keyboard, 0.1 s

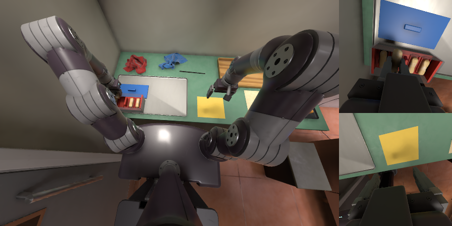R 271 561 319, 0 100 0, 100 0 -8, 94. L -341 651 394, -1 100 4, 100 1 -4, 23. Base. Camera 779, 0 93 36, 100 0 0

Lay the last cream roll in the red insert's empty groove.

L> d1 s10 x3
